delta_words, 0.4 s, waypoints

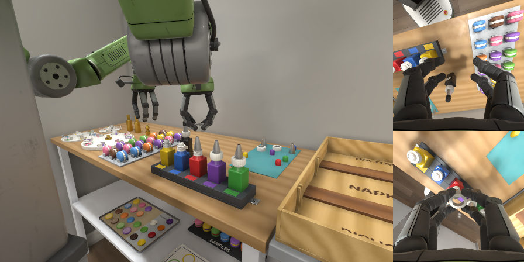R 2 131 579, 1 100 1, 100 -1 6, 9, tips 20 -12 145, 18 13 145, -18 12 146, -18 -13 145. L -192 125 732, 0 100 0, -58 0 81, 52, tips 19 34 146, 18 -34 146, -18 -34 146, -18 34 146. Base. Camera 1170, -1 25 97, 100 4 0

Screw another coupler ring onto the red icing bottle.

R left 9 down 7 near 9 tipnear 1 ccw 1 tipleft 1 close 8t498505499i500493498m500492497r500508498 L away 1 open 1t500501500i500500500m500500500r500501500 B500500500
